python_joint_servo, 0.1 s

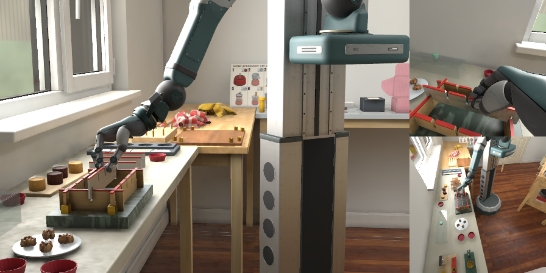R joints 89 75 78 -26 50, 108 -708 97, 47 -39 -79, -60 -80 4, 0, tips 15 40 124, 22 53 126, 5 54 125. Torso joints 837. Base. Camera 1293 -1041 356, -89 44 -16, 44 90 -1
arm.servo_j([1.553, 1.315, 1.360, -0.449, 0.871])
arm.gripper.move(0.000)
arm.move_thumb(0.015, 0.040, 0.124)
arm.move_index(0.022, 0.053, 0.126)
arm.move_middle(0.005, 0.054, 0.125)
torso.move(0.837)
base.move(0.000, 0.000, 0.000)

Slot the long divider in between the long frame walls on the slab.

arm.servo_j([1.553, 1.324, 1.358, -0.467, 0.870])
arm.move_thumb(0.018, 0.056, 0.118)
arm.move_index(0.020, 0.042, 0.122)
arm.move_middle(0.004, 0.049, 0.123)
